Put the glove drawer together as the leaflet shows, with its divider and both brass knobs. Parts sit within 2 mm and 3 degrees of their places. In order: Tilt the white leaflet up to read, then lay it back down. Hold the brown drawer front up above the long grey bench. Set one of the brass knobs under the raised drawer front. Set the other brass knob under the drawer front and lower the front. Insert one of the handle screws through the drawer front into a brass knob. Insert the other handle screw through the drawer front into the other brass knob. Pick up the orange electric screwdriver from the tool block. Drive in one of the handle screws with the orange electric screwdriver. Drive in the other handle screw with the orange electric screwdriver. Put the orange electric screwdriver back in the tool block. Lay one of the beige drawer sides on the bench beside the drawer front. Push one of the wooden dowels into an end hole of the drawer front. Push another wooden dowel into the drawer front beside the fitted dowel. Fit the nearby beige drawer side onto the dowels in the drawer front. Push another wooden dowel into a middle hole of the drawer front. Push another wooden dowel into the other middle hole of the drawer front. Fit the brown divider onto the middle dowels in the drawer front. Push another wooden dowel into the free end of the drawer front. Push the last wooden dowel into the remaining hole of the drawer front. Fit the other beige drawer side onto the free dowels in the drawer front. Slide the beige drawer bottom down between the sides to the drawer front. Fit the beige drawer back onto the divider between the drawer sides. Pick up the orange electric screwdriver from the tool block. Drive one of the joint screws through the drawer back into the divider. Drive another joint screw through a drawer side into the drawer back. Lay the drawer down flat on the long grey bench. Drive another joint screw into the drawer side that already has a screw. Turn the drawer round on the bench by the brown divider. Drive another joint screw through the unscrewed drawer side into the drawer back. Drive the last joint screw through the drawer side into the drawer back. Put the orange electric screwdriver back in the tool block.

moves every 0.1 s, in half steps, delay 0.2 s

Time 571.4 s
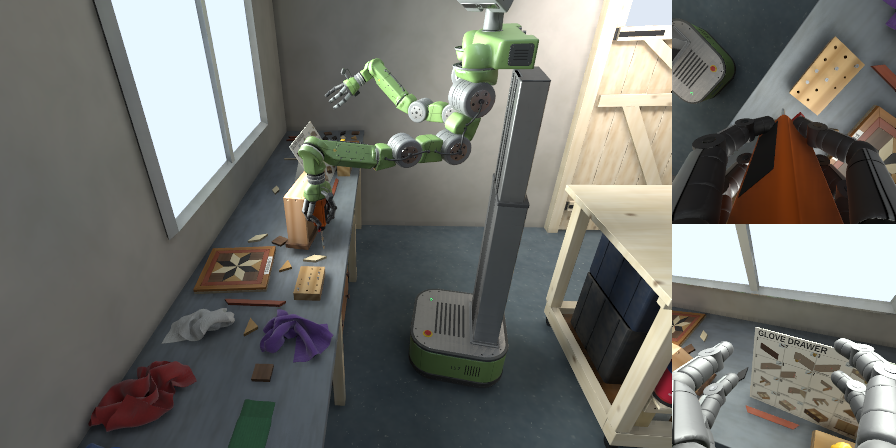C531 R489617737416552485482499598100t518442647i518558647m482558646r482442647e593625705 L478674544502600501416503446016t519516645i518483645m482481646r482518645e552619564

L493534466497492503500i502545466m502548464r502453464
L500530492i502545466m502548464r502453464
Li502545466m502548464r502453464
L501498504i502545466m502548464r502453464
Li502545466m502548464r502453464
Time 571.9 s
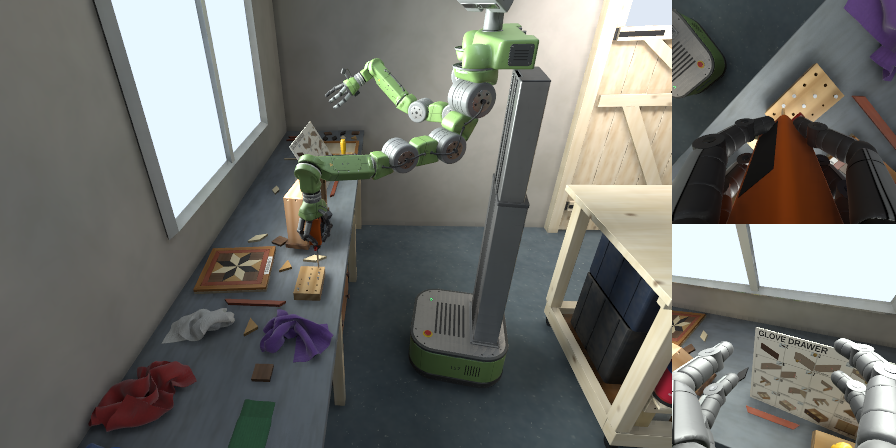C531 R489617737416552485482499598100t518442647i518558647m482558646r482442647e593625705 L475682531501600500422501437016t519516645i518483645m482481646r482518645e548620556

Li502545466m502548464r502453464
Li502545466m502548464r502453464
Li502545466m502548464r502453464
L503496506i502545466m502548464r502453464
Li502545466m502548464r502453464
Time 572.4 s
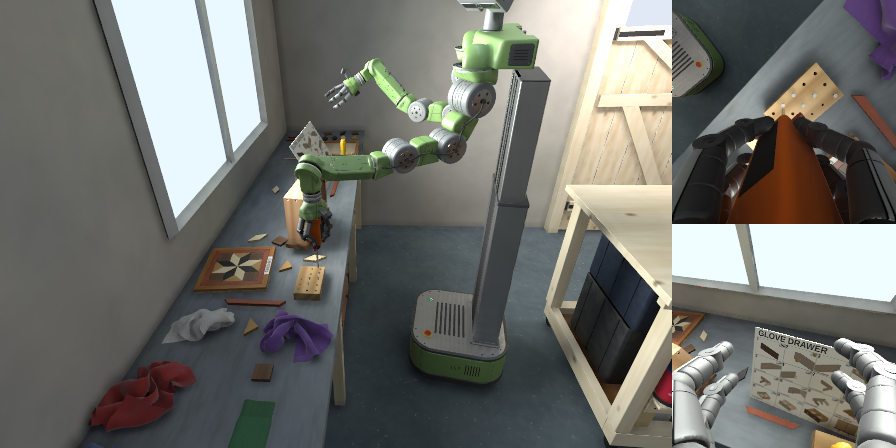C531 R489617737416552485482499598100t518442647i518558647m482558646r482442647e593625705 L475682531500600500422500438016t519516645i518483645m482481646r482518645e548620556

Li502545466m502548464r502453464
Li502545466m502548464r502453464
Li502545466m502548464r502453464
L503488500i502545466m502548464r502453464
L503462500i502545466m502548464r502453464
L503442500499500501500i502545466m502548464r502453464
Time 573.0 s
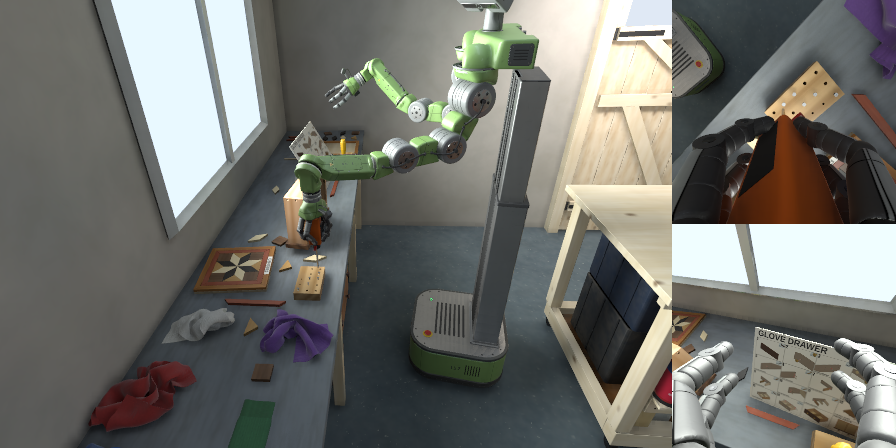C531 R489617737416552485482499598100t518442647i518558647m482558646r482442647e593625705 L475682532500600500422500438016t519516645i518483645m482481646r482518645e548620556

L503464500497498500500i502545466m502548464r502453464
L503502503i502545466m502548464r502453464
L503532503499500499500i502545466m502548464r502452464
L503538500i502545466m502548464r502452464
L503526500t498472484i502545466m502548464r502452464
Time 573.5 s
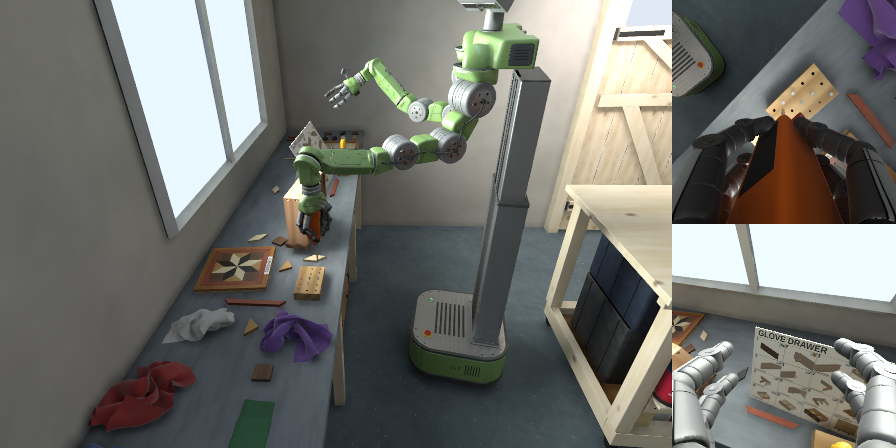C531 R489617737416552485482499598100t518442647i518558647m482558646r482442647e593625705 L475676532501600499422500437016t519516645i518483645m482481646r482518645e548617557

Li502545466m502548464r502453464
Li502545466m502548464r502453464
Li502545466m502548464r502452464
Li502545466m502548464r502452464
Li502545466m502548464r502452464
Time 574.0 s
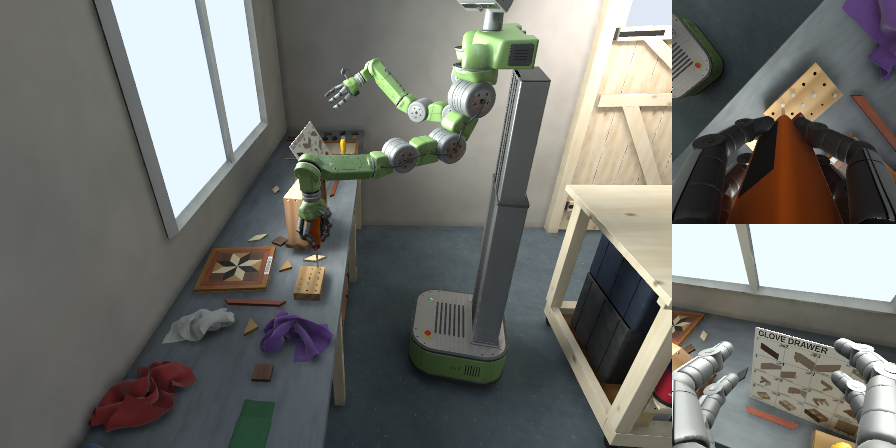C531 R489617737416552485482499598100t518442647i518558647m482558646r482442647e593625705 L474682531501600498422499437016t519516645i518483645m482481646r482518645e548620557

L504504499i502545466m502548464r502452464
L506512497i502545466m502548464r502452464
L507514499i502545466m502548464r502452464
L506508500i502545466m502548464r502452464
L504504502i502545466m502548464r502452464
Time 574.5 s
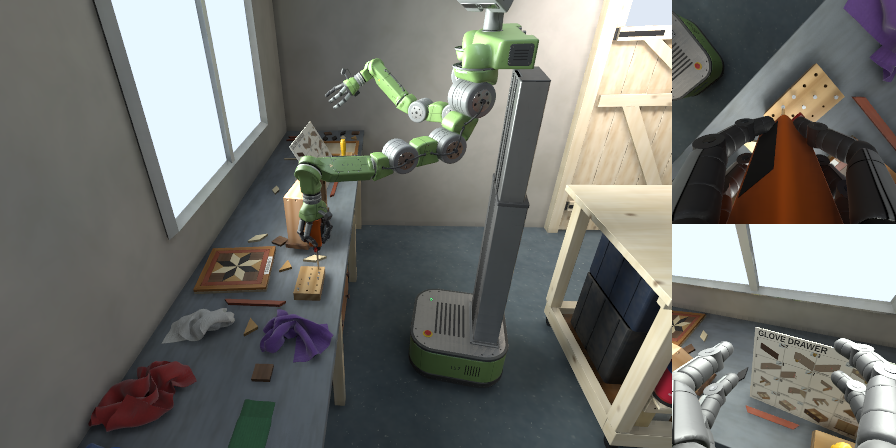C531 R489617737416552485482499598100t518442647i518558647m482558646r482442647e593625705 L475684531501600498422500437016t519516645i518483645m482481646r482518645e548621557

L504502502i502545466m502548463r502452463
L503502503i502545466m502548463r502452463
L501502501i502545466m502548463r502452463
L503502500i502545467m502548464r502452464
L503504500i502545467m502548464r502452464
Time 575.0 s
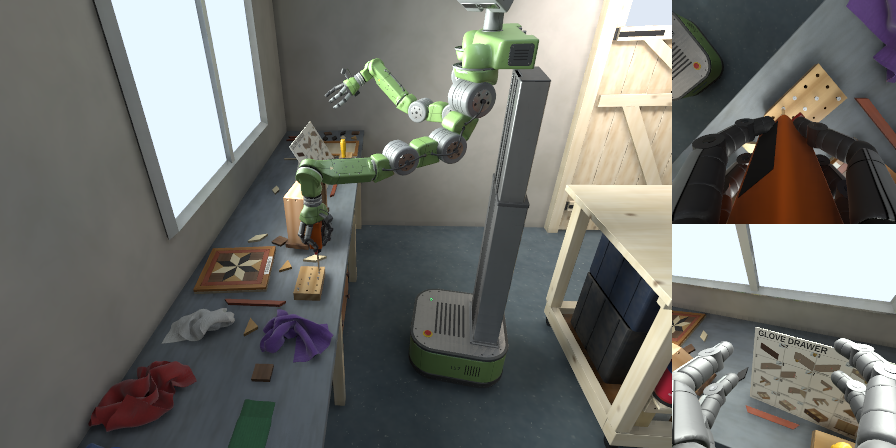C531 R489617737416552485482499598100t518442647i518558647m482558646r482442647e593625705 L475686531501600498422499437016t519516645i518483645m482481646r482518645e548622557

Li502545467m502548464r502452464
L504504502i502545467m502548464r502452464
Li502545467m502548464r502452464
Li502545467m502548464r502452464
Li502545466m502548463r502452463
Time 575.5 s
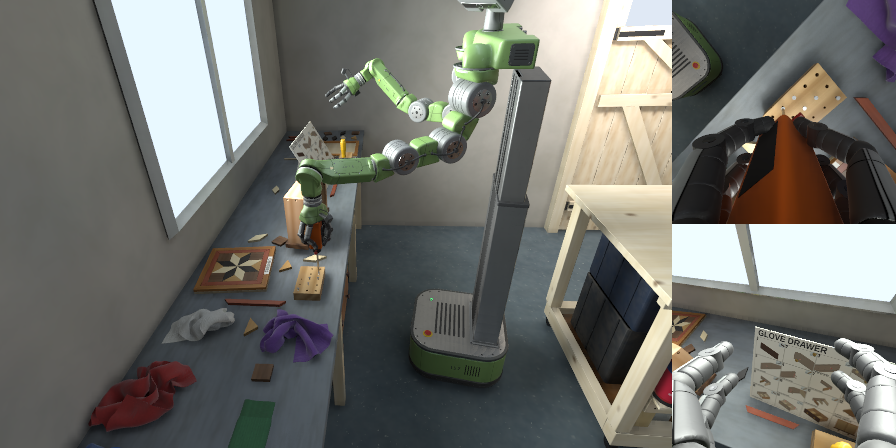C531 R489617737416552485482499598100t518442647i518558647m482558646r482442647e593625705 L475686531500600498422499437016t519516645i518483645m482481646r482518645e548622557

Li502545467m502548464r502452464
L504498502i502545467m502548464r502452464
L504496502i502545467m502548464r502452464
Li502545466m502548463r502452463
Li502545466m502548463r502452463
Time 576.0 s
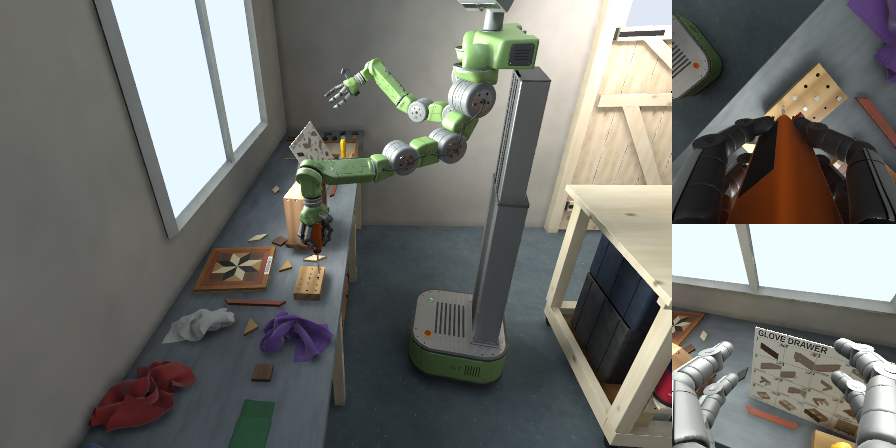C531 R489617737416552485482499598100t518442647i518558647m482558646r482442647e593625705 L475686531501600498422499437016t519516645i518483645m482481646r482519645e548622557

L503496500i502545466m502548463r502452463
L504496499i502545466m502548463r502452463
Li502545466m502548463r502452463
Li502545466m502548463r502452463
L501496499i502545466m502548463r502452463
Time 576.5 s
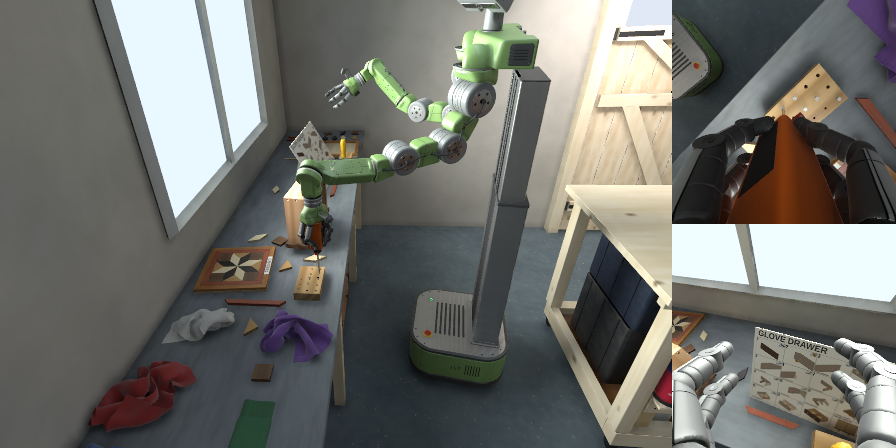C531 R489617737416552485482499598100t518442647i518558647m482558646r482442647e593625705 L475686531501600498422499437016t519516645i518483645m482481646r482518645e548622557

Li502545466m502548463r502452463
L501496501i502545466m502548463r502452463
Li502545466m502548463r502452463
L503496503i502545466m502548463r502452463
L503498503i502545466m502548463r502452463
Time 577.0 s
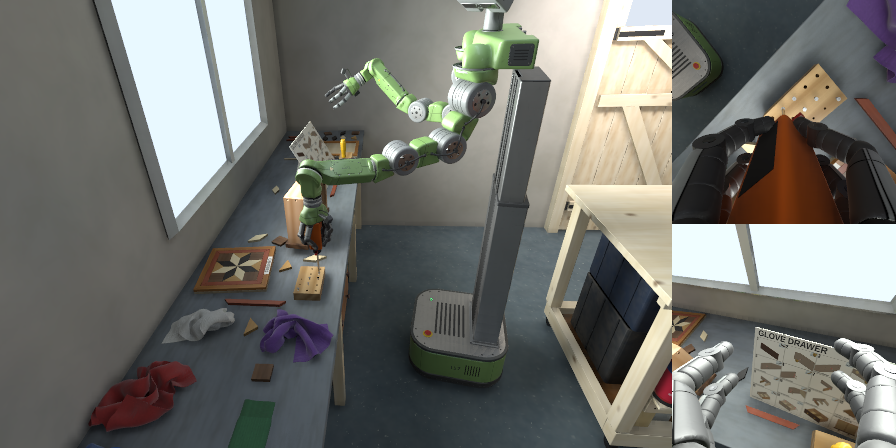C531 R489617737416552485482499598100t518442647i518558647m482558646r482442647e593625705 L475686531501600498422499437016t519516645i518483645m482481646r482518645e548622557

Li502545466m502548463r502452463
L506500500i502545466m502548463r502452463
L504500499i502545466m502548463r502452463
Lt499472485i502545466m502548463r502452464
Li502545466m502548463r502452463
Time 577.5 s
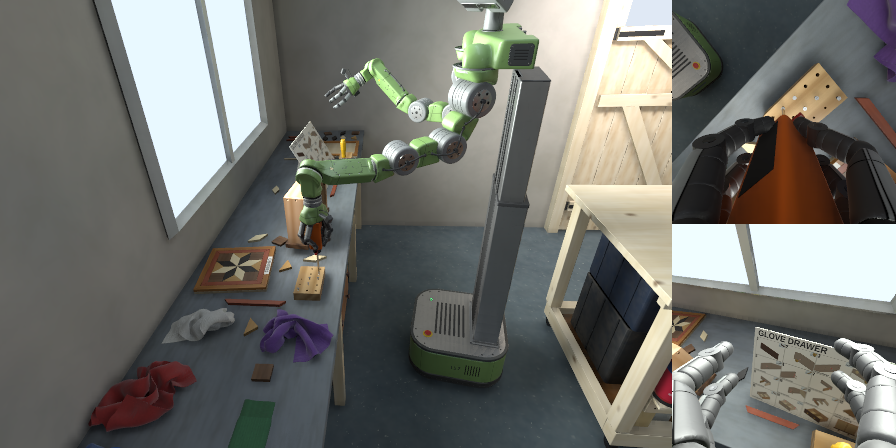C531 R489617737416552485482499598100t518442647i518558647m482558646r482442647e593625705 L475686531501600498422499437016t519516645i518483645m482481646r482518645e548622557

Li502545466m502548463r502452463
Lt498472485i502545466m502548463r502452463
Li502545466m502548463r502452463
L504498502i502545466m502548463r502452463
L503494500i502545466m502548463r502452463
L503490500i502545466m502548463r502452463
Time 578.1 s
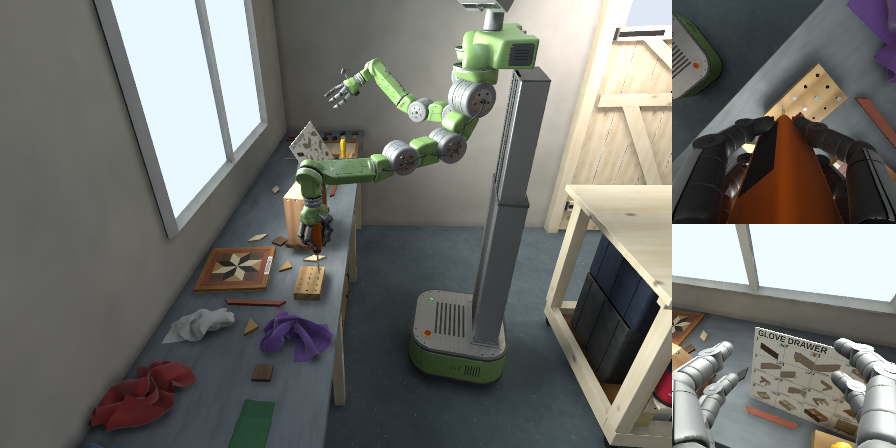C531 R489617737416552485482499598100t518442647i518558647m482558646r482442647e593625705 L475686531501600498422499437016t519516645i518483645m482481646r482519645e548622557

L503484500i502545466m502548463r502452463
L503478500i502545466m502548463r502452463
L501472501i502545466m502548463r502452463
L501468501i502545466m502548463r502452463
L503466503i502545466m502548463r502452463
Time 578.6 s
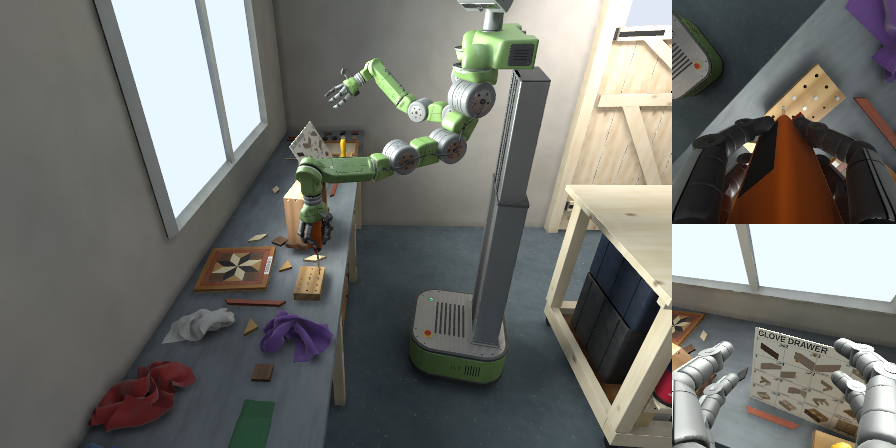C531 R489617737416552485482499598100t518442647i518558647m482558646r482442647e593625705 L475684531501600498422500437016t519516645i518483645m482481646r482519645e548622557

L504466502i502545466m502548463r502452463
L501464501i502545466m502548463r502452463
L495460510499502501500i502545466m502548463r502452463
L482452528500508503500i502545466m502548463r502452463
L469444546500514506500i502545466m502548463r502452463
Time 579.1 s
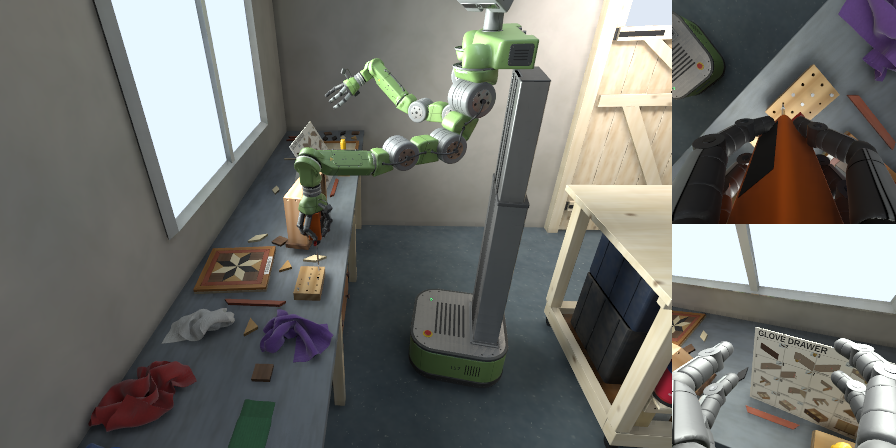C531 R489617737416552485482499598100t518442647i518558647m482558646r482442647e593625705 L475676531500600498422499437016t519516645i518483645m482481646r482519645e548618557

L454432565500518508500i502545466m502548463r502452463
L445422579498522513500i502545466m502548463r502452463
L439416587498524516500i503545466m502548463r502452463
L439414590497526517500i503545466m502548463r502452463
L441414592497526517500i503545466m502548463r502452463
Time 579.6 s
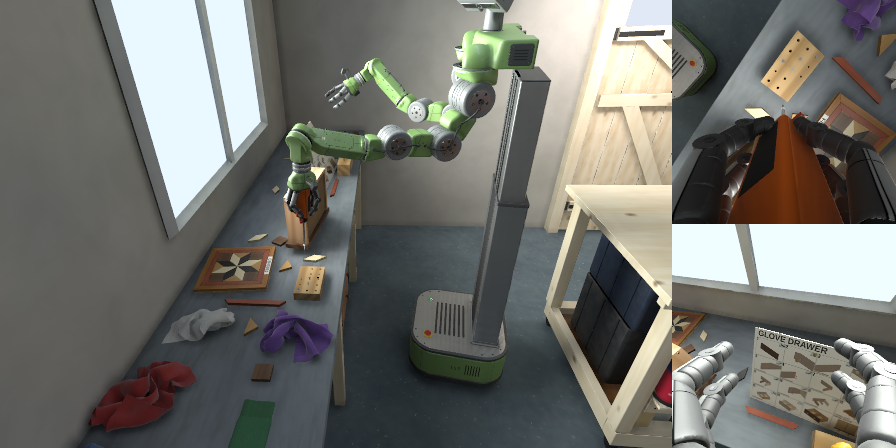C531 R489617737416552485482499598100t518442647i518558647m482558646r482442647e593625705 L463660546493600497414492450016t519516645i518483645m482481646r482518645e544611562

L446414592498526518500i503545466m502548463r502452463
L455414595497526517500i503545466m502548463r502452463
L469414601497526514500i503545466m502548463r502452463
L487414609498528507500i503545466m502548463r502452463
L505422613499528499500i503545466m502548463r502452463
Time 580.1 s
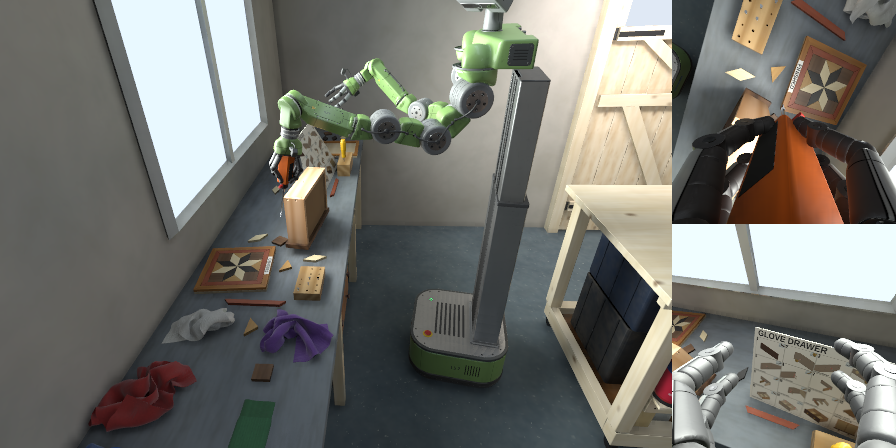C531 R489617737416552485482499598100t518442647i518558647m482558646r482442647e593625705 L448639570478597498407478472016t519516645i518483645m482481646r482518645e537601573

L522430617497528491500i503545466m502548463r502452463
L537442616498528483500i503545466m502548463r502452463e484446559
Re496500501 L548452609495528477500i503545466m503548463r502452463e481450559
Re496502501 L549464596495526474500i503545466m503548463r503452463e483452555
L543474575496520479500i503545466m503548463r503452463
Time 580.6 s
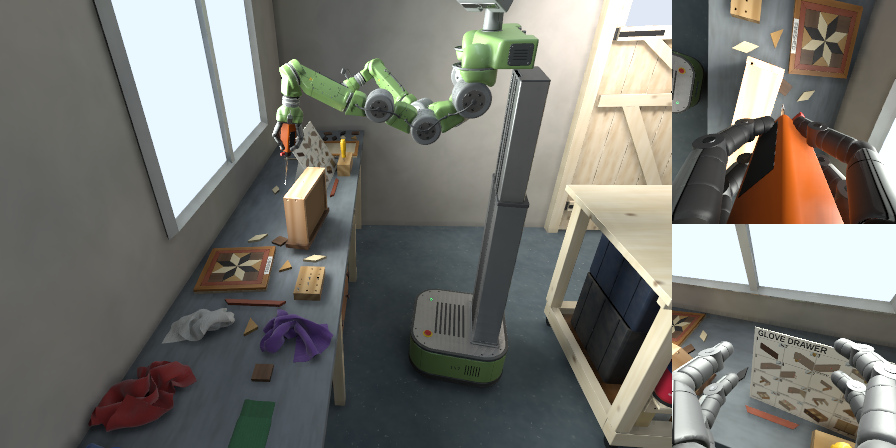C531 R489617737416552485482499598100t518442647i518558647m482558646r482442647e593625705 L451621600484599500401484496016t519516645i518483645m482481646r482518645e534587587

L534486551496514484500i503545466m503548463r503452463
L523498528499508490500i503545466m503548463r503452463
L515508510500502494500i503545466m503548463r503452463e493506510
Re494500503 L508514500500500497500i503545466m503548463r503452463e491524505
L504514496i503545466m503548463r503452463e491520503
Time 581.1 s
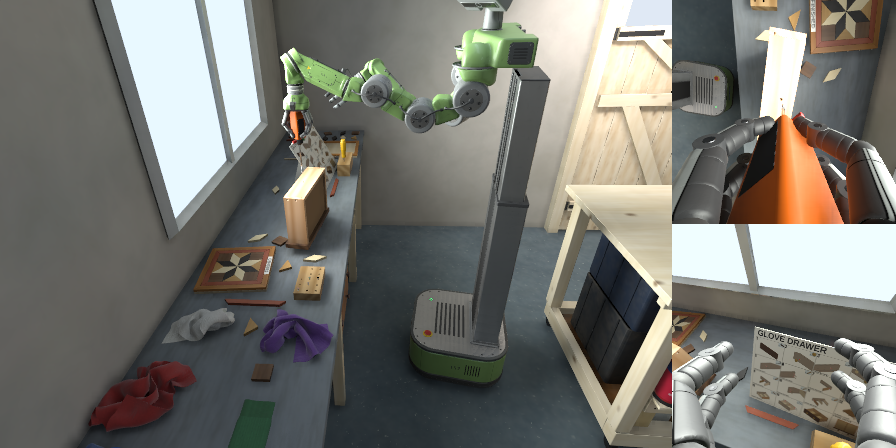C531 R489618738416552485482499598100t518442647i518558647m482558646r482442647e593625705 L460618616498600498401499511016t519516645i518483645m482481646r482518645e533577597

Li503545466m503548463r503452463
Li503545466m503548463r503452463
Li503545466m503548463r503452463
Li503545466m503548463r503452463
L506498497i503545466m503548463r503452463
Re502490496 Li503545466m503548463r503452463
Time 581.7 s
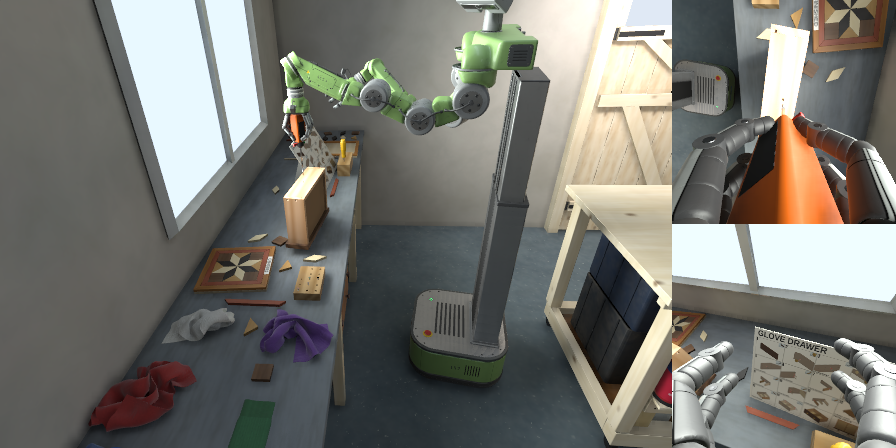C531 R489617737416552485482499598100t518442647i518558647m482558646r482442647e593625705 L460620616499600498401500511016t519516645i518483645m482481646r482518645e532581597

L503506492i503545466m503548463r503452463
L503514486i503545466m503548463r503452463
L503520486i503545466m503548463r503452463
L504514493t498473485i503545466m503548463r503452463
L506510497i503545466m503548463r503452463
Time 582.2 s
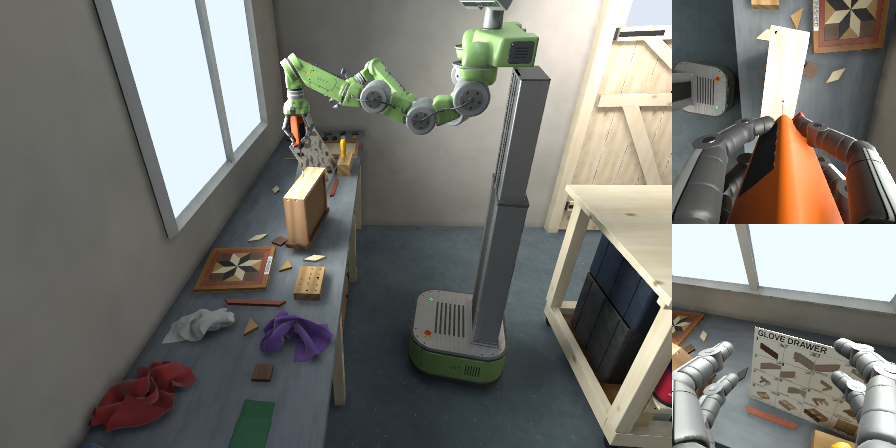C531 R489618738416552485482499598100t518442647i518558647m482558646r482442647e594624704 L460622615499600498401500511016t519516645i518483645m482481646r482518645e532582597

L504506499i503545466m503548463r503452463
L504500499i503545466m503548463r503452463
Li503545466m503548463r503452463
Li503545466m503548463r503452463
Li503545466m503548463r503452463
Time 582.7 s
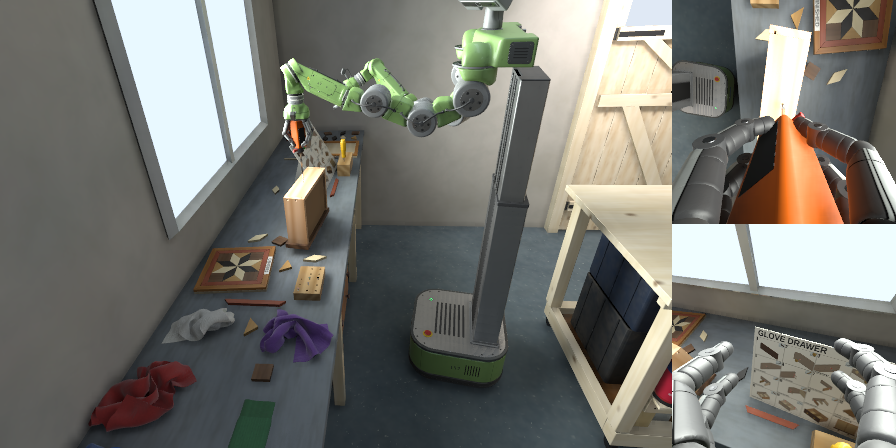C531 R489617737416552485482499598100t518442647i518558647m482558646r482442647e594624705 L459626614499600498401499511016t519516645i518483645m482481646r482519645e532585596

R503498497 Li503545466m503548463r503452463
Li503545466m503548463r503452463
L506496497i503545466m503548463r503452463
L507496496i503545466m503548463r503452463
Li503545466m503548463r503452463
Li503545466m503548463r503452463
Li503545466m503548463r503452463
Li503545466m503548463r503452463
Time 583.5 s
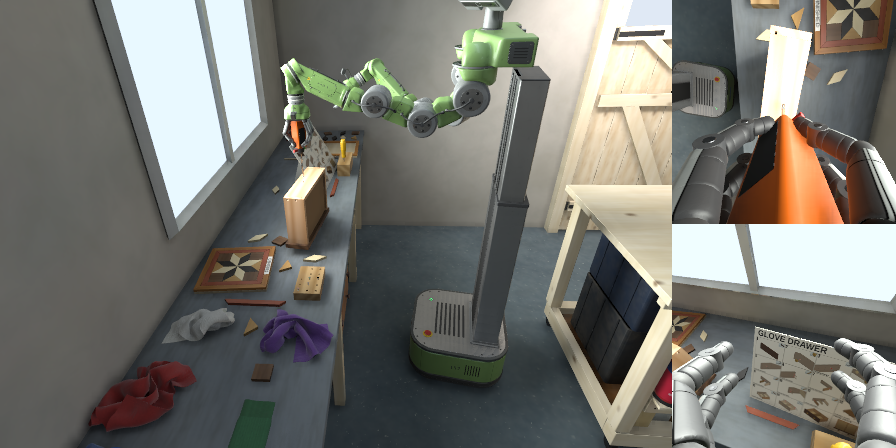C531 R489617737416552485482499598100t518442647i518558647m482558646r482442647e594624704 L460626614499600498401499511016t519516645i518483645m482481646r482519645e532586596

Li503545466m503548463r503452463
L504496499i503545466m503548463r503452463
L503496500i503545466m503548463r503452463
Li503545466m503548463r503452463
Li503545466m503548463r503452463
Li503545466m503548463r503452463
Li503545466m503548463r503452463
Li503545466m503548463r503452463
L504498499i503545466m503548463r503452463
L504502499i503545466m503548463r503452463
L506504497i503545466m503548463r503452463
L506504497i503545466m503548463r503452463
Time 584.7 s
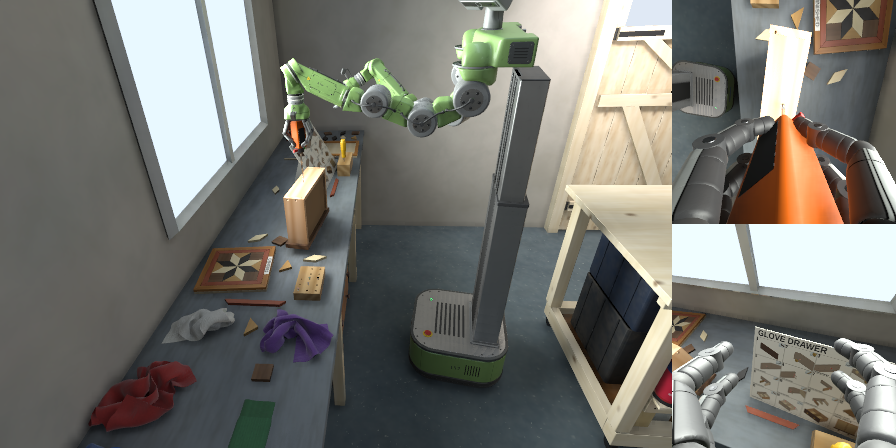C531 R489617737416552485482499598100t518442647i518558647m482558646r482442647e594624704 L459626614499600498401500511016t519516645i518483645m482481646r482519645e532585596

L506504497i503545466m503548463r503452463
L504504499i503545466m503548463r503452463
L504502499i503545466m503548463r503452463
Li503545466m503548463r503452463
Li503545466m503548463r503452463
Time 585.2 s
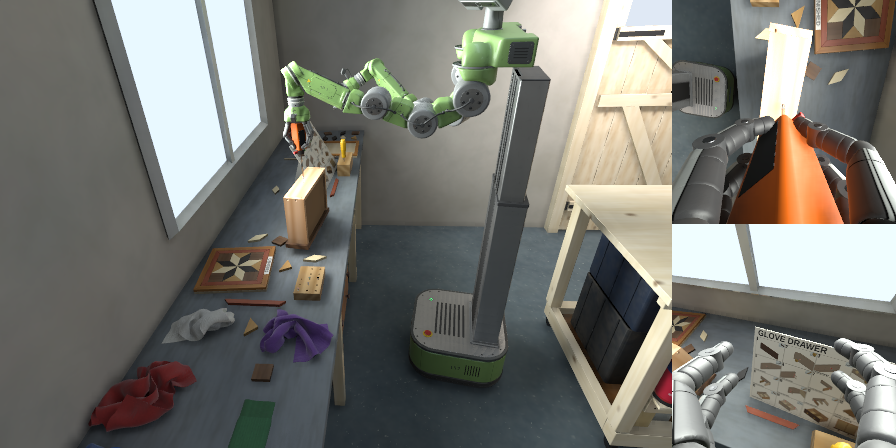C531 R489617737416552485482499598100t518442647i518558647m482558646r482442647e594624704 L459628614499600498401500511016t519516645i518483645m482481646r482519645e532587596

Li503545466m503548463r503452463
L506498497i503545466m503548463r503452463
L506502497i503545466m503548463r503452463
L506506497i503545466m503548463r503452463
L506508497i503545466m503548463r503452463
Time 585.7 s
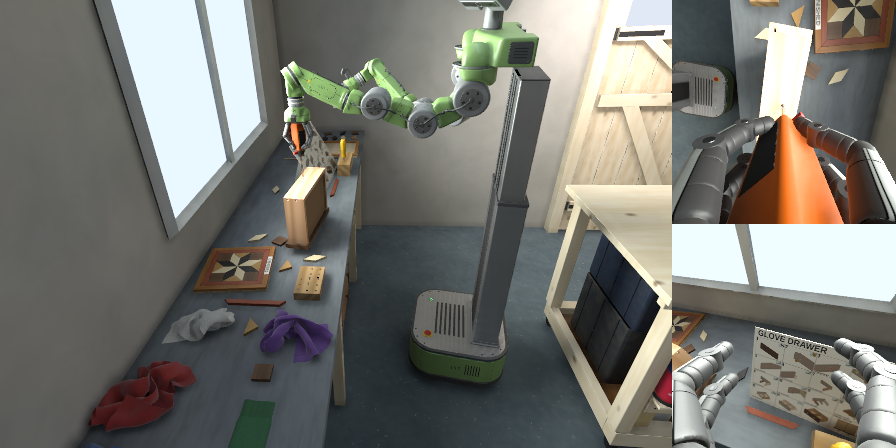C531 R489617737416552485482499598100t518442647i518558647m482558646r482442647e594624704 L459628614499600498401499511016t519516645i518483645m482481646r482519645e532587596

L503510497i503545466m503548463r503452463
L503508497i503545466m503548463r503452463
L504508499i503545466m503548463r503452463
L506514497i503545466m503548463r503452463
L506518497i503545466m503548463r503452463
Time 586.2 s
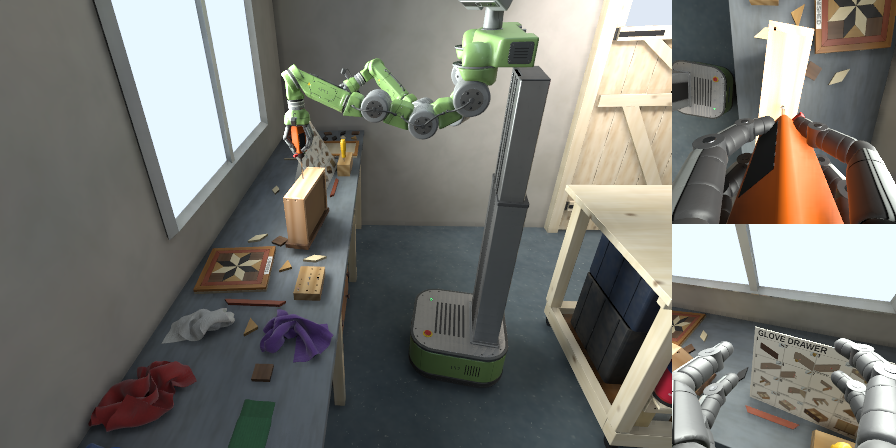C531 R489617737416552485482499598100t518442647i518558647m482558646r482442647e594624704 L459631614499600498401499510016t519516645i518483645m482481646r482519645e532589596

Li503545466m503548463r503452463
L503518497i503545466m503548463r503452463
Li503545466m503548463r503452463
Li503545466m503548463r503452463
L503518497i503545466m503548463r503452463
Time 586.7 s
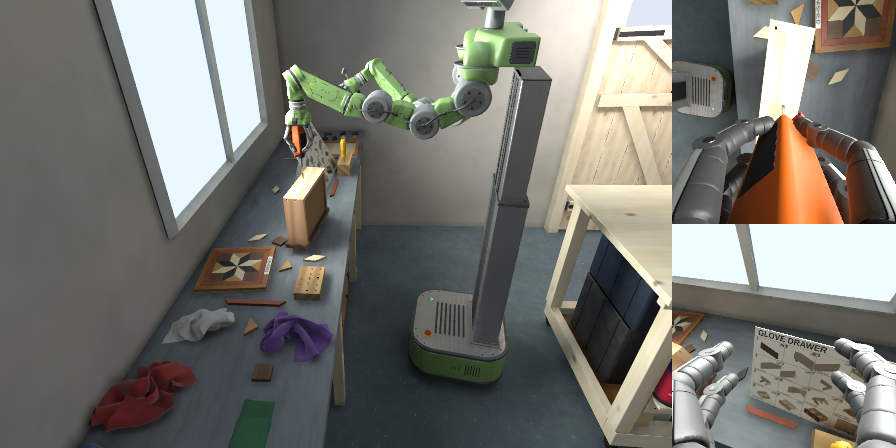C531 R490617737416552485482499598100t518442647i518558647m482558646r482442647e593624705 L460631614498600498401498510016t519516645i518483645m482481645r482519645e532590596

Li503545466m503548463r503452463
L504518496i503545466m503548463r503452463
Li503545466m503548463r503452463
Li503545466m503548463r503452463
Li503545466m503548463r503452463
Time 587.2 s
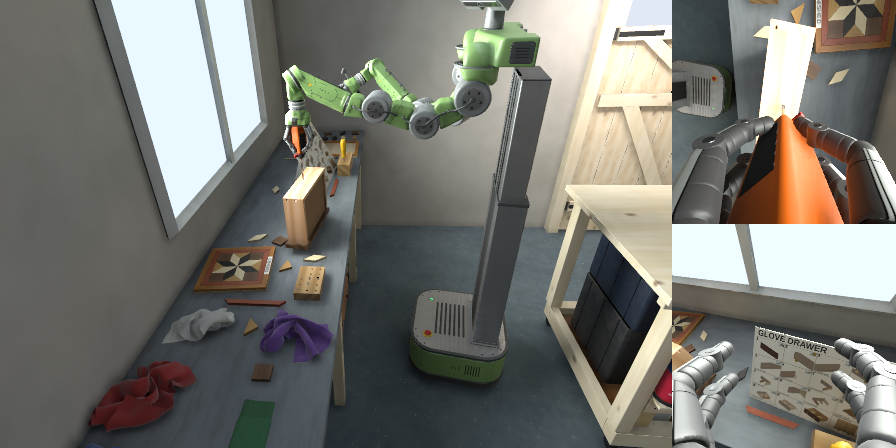C531 R490617737416552485482499598100t518442647i518558647m482558646r482442647e593624705 L460631614498600498401499510016t519516645i518483645m482481645r482519645e532590596

Li503545466m503548463r503452463
Li503545466m503548463r503452463
Li503545466m503548463r503452463
L503518497i503545466m503548463r503452463
L503520497i503545466m503548463r503452463
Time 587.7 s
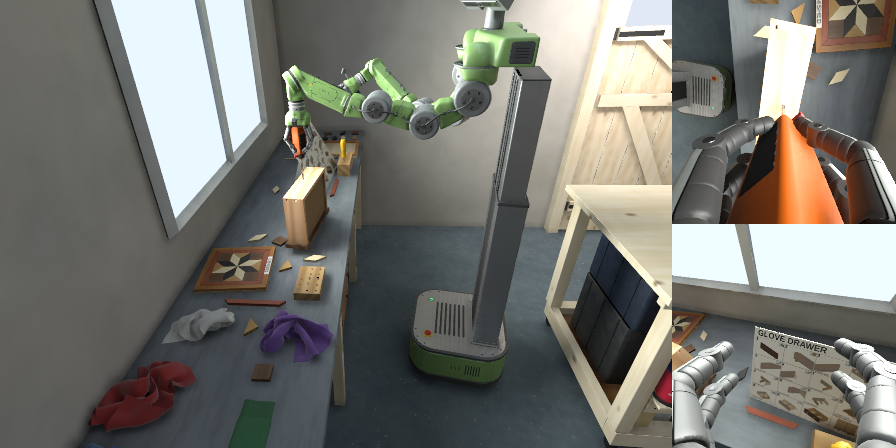C531 R490617738416552485482499598100t518442647i518558647m482558646r482442647e593624705 L460631614499600498401499510016t519516645i518483645m482481645r482519645e532591596

L504522496i503545466m503548463r503452463
L503524494i503545466m503548463r503452463
L502524496i503545466m503548463r503452463
Lt500468480i500545467m500547466r500453466
hold
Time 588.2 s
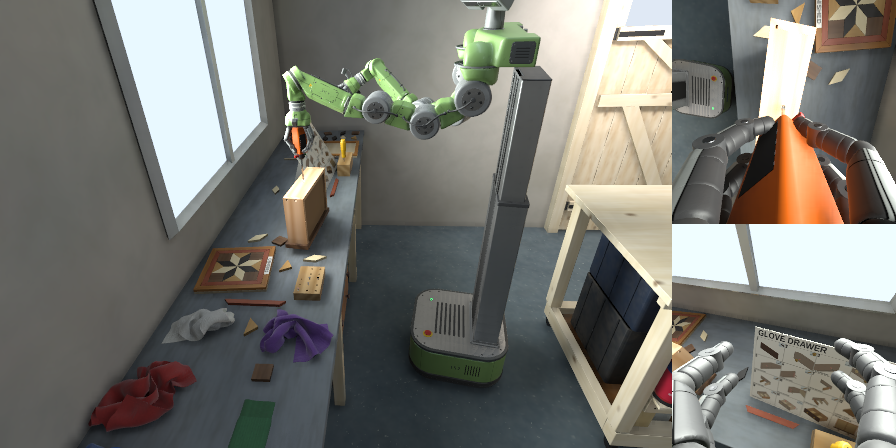C531 R490617738416552485482499598100t518442647i518558647m482558646r482442647e593624705 L460632614498600498401498510016t519516645i518483645m482481645r482519645e532591596

hold
L503524494
hold
hold
hold
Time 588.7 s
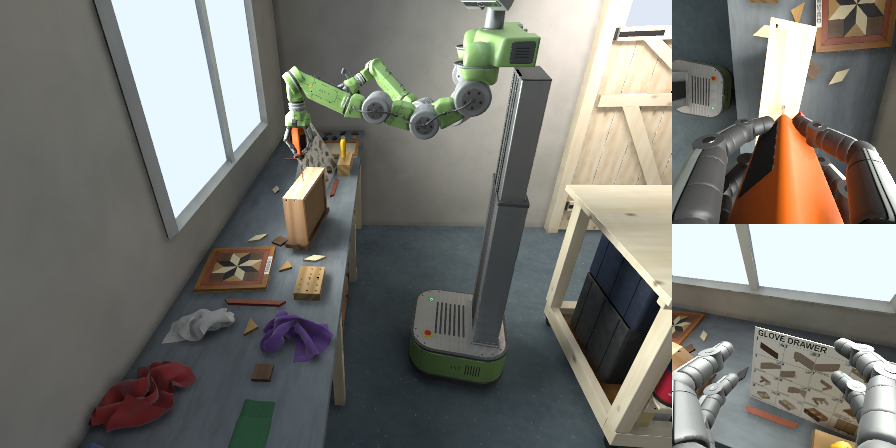C531 R490617738416552485482499598100t518442647i518558647m482558646r482442647e593624705 L460632614498600498401498510016t520515644i518483645m482481645r482518645e532591596

hold
hold
L504522496
L504522496
hold
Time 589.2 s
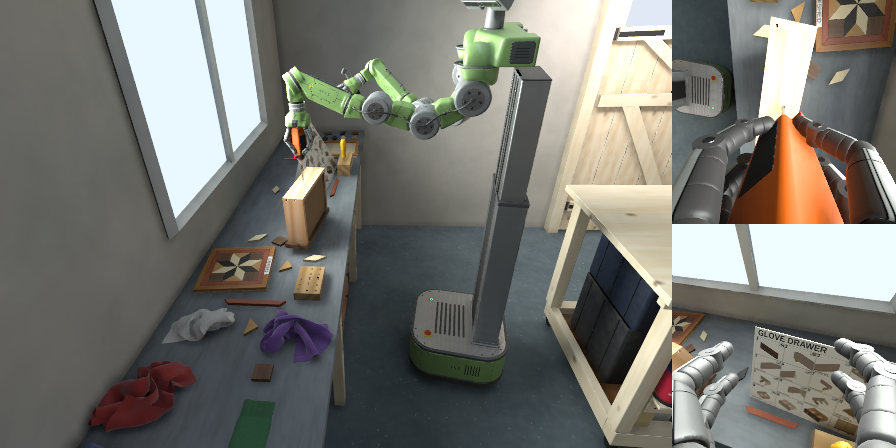C531 R490617738416552485482499598100t518442647i518558647m482558646r482442647e593624705 L460632614498600499400499510016t520515644i518483645m482481645r482518645e532591596

hold
L502522496
hold
L503524494
hold
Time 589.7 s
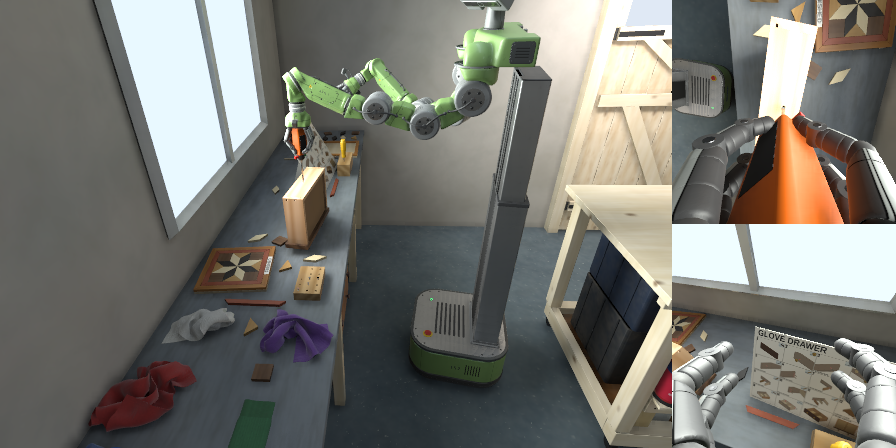C531 R490617738416552485482499598100t518442647i518558647m482558646r482442647e593624705 L460633614498600498400498510016t520515644i518483645m482481645r482518645e532592596

L504526496
hold
hold
hold
hold
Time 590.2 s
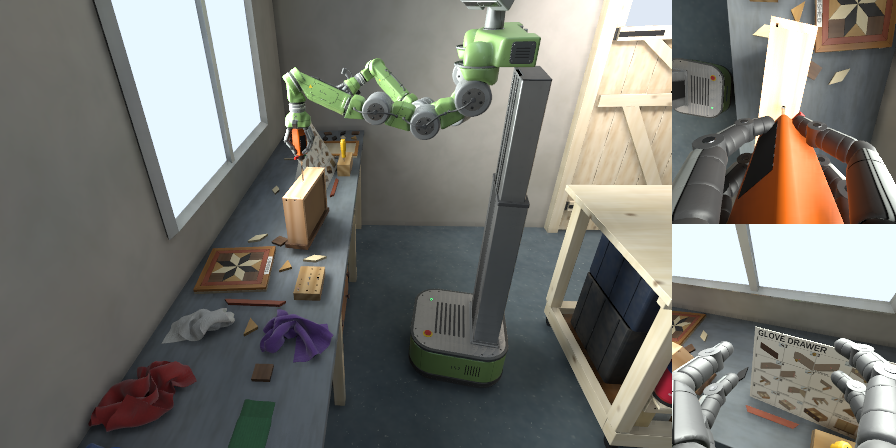C531 R490617738416552485482499598100t518442647i518558647m482558646r482442647e593624705 L460633614498600498400498510016t520515644i518483645m482481645r482518645e532592596

hold
L503524494
hold
L503524494
hold
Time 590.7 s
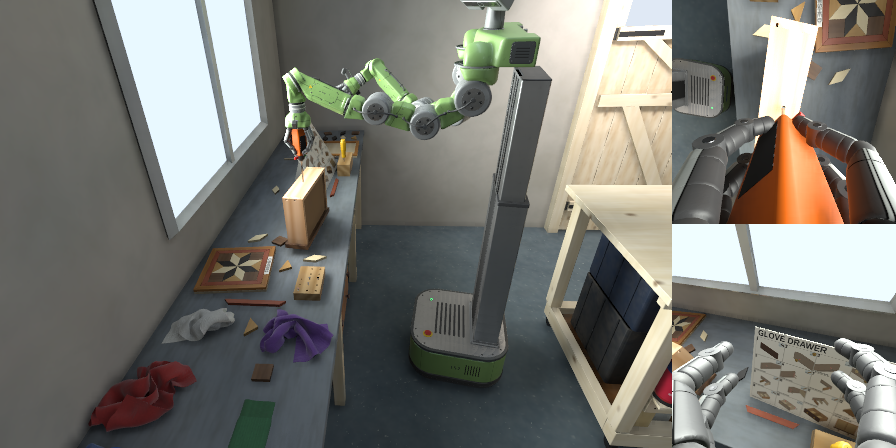C531 R490617738416552485482499598100t518442647i518558647m482558646r482442647e593624705 L460633614498600498400498510016t520515644i518483645m482481645r482518645e532592596

hold
L504526496
hold
hold
hold
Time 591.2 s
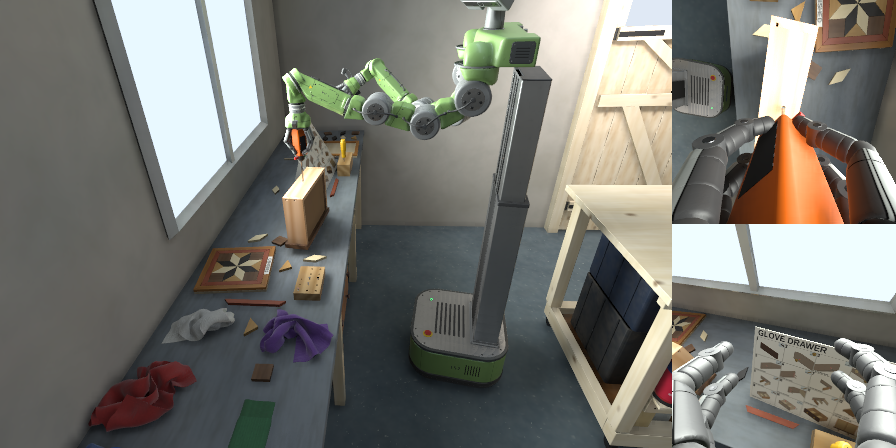C531 R490617738416552485482499598100t518442647i518558647m482558646r482442647e593624705 L460633614498600499400498509016t520515644i518483645m482481645r482518645e532592596

hold
hold
L503526494
hold
hold
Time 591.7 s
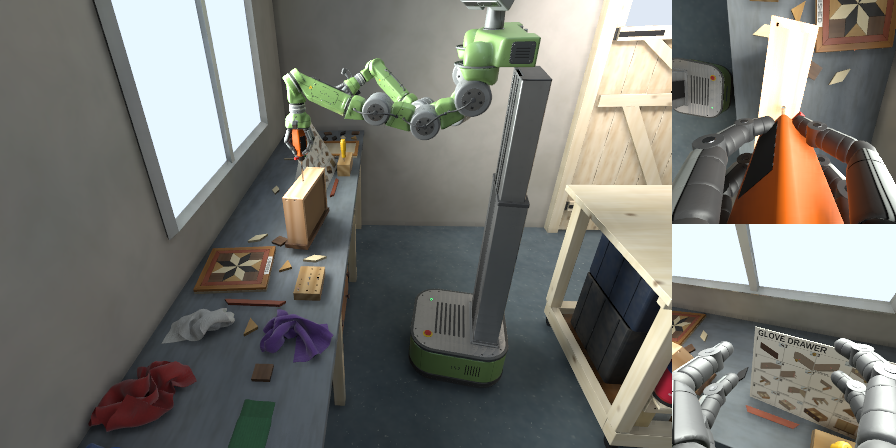C531 R490617738416552485482499598100t518442647i518558647m482558646r482442647e593624705 L460634614498600498400498509016t520515644i518483645m482481645r482518645e532592596

hold
hold
L502526496
hold
hold
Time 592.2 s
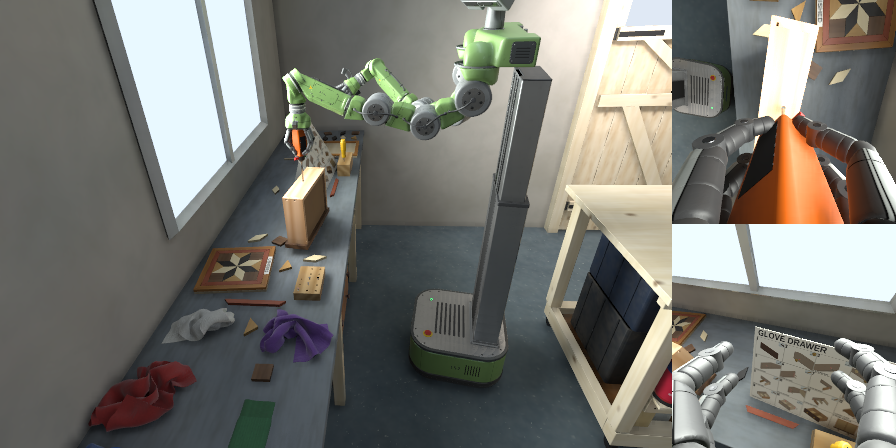C531 R490617738416552485482499598100t518442647i518558647m482558646r482442647e593624705 L460634614498600499400498509016t520515644i518483645m482481645r482518645e532593596

hold
L504526496
hold
hold
L503526494
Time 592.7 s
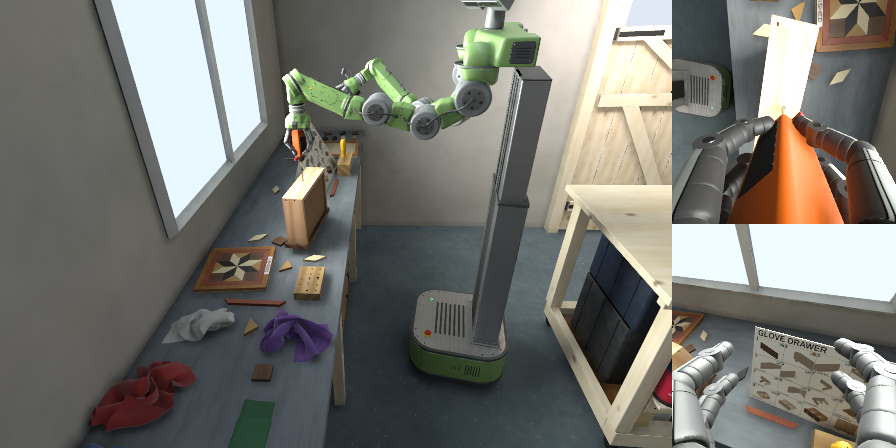C531 R490617738416552485482499598100t518442647i518558647m482558646r482442647e593624705 L459634614498600498400498509016t520515644i518483645m482481645r482518645e532593596

hold
hold
L503526494
hold
L504526496
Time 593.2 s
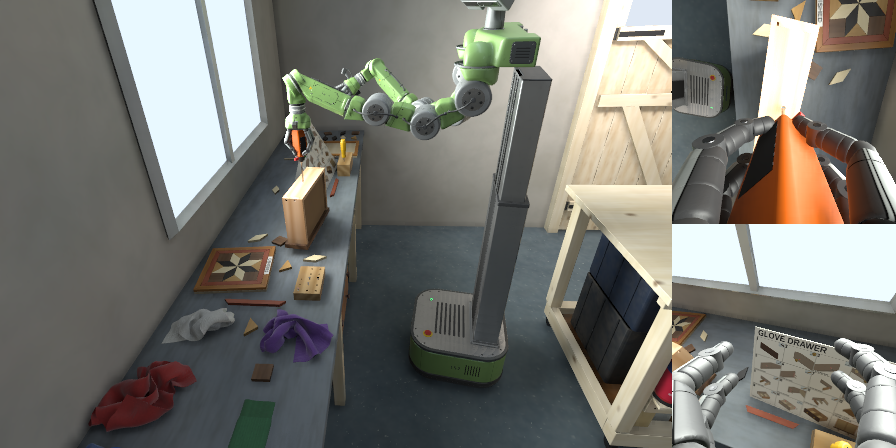C531 R490617738416552485482499598100t518442647i518558647m482558646r482442647e593624705 L460634614498600498400498509016t520515644i518483645m482481645r482518645e532593596

hold
hold
L503526494
hold
hold
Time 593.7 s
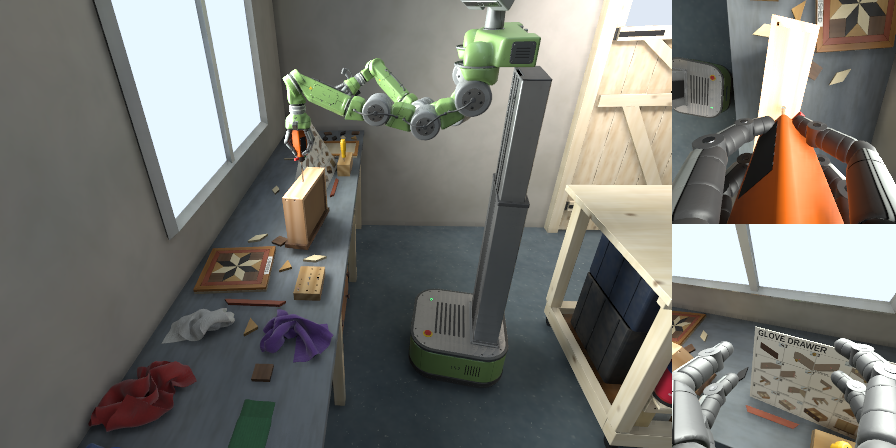C531 R490617738416552485482499598100t518442647i518558647m482558646r482442647e593624705 L460634614498600498400498509016t520515644i518483645m482481645r482518645e532593596

hold
L503526494
L503528494
hold
hold
